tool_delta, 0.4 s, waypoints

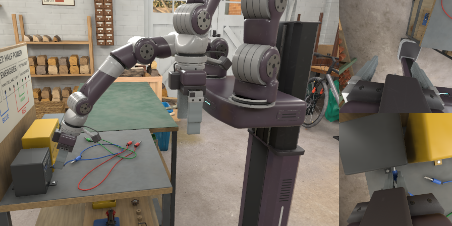R -364 457 831, -37 93 -7, -21 -1 98, 13. L 48 215 606, 0 100 0, -17 0 99, 94. Base. Camera 517, 1 31 95, 100 -2 0

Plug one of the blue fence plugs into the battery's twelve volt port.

R513500504500501500488 L500500500 B500500500
